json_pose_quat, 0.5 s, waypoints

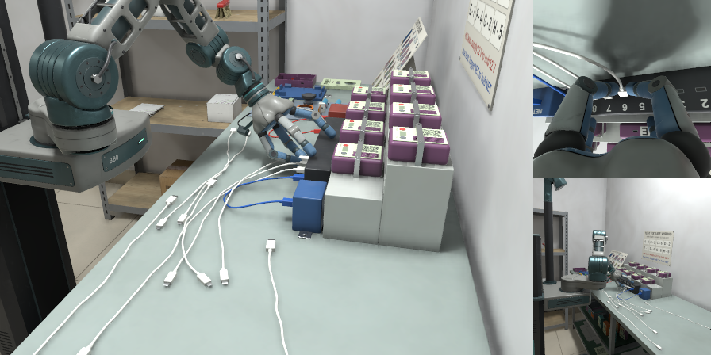R 539 192 851, 68 -14 -72, 65 57 50, 84, tips 0 -20 157, 21 0 157, 0 83 158, -87 0 158. Base. Camera 743 -795 1276, -26 86 -44, 96 28 -1
{"arm": {"position": [0.539, 0.192, 0.851], "rotation": [0.356, 0.450, 0.811, 0.113], "gripper": 0.084, "thumb": [0.000, -0.020, 0.157], "index": [0.021, 0.000, 0.157], "middle": [0.000, 0.083, 0.158], "ring": [-0.087, 0.000, 0.158]}, "base": [0.000, 0.000, 0.000]}

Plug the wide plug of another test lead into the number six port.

{"arm": {"position": [0.546, 0.191, 0.854], "rotation": [0.356, 0.450, 0.811, 0.114], "gripper": 0.068, "thumb": [0.000, -0.008, 0.151], "index": [0.000, 0.000, 0.146], "ring": [-0.087, 0.000, 0.157]}, "base": [0.000, 0.000, -0.001]}
